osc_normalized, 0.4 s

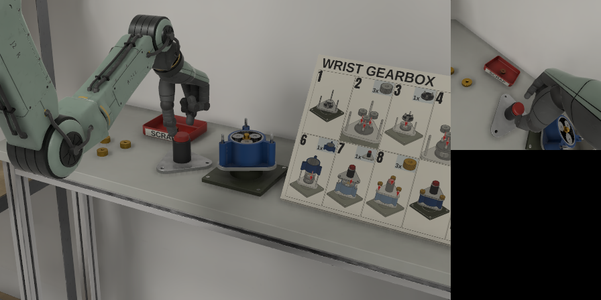R 656 174 97, 0 0 -100, 98 20 0, 30, tips 20 22 149, 20 89 150, 8 52 89, -13 48 79. Camera -399 -909 708, 68 61 -41, 67 -74 0

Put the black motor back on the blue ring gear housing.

[0.005, 0.005, -0.107, 0.011, 0.016, -0.001, 0.45, 0.000, 0.000, 0.000, 0.000, 0.000, 0.000, 0.000, 0.000, 0.000, 0.000, 0.000, 0.000]
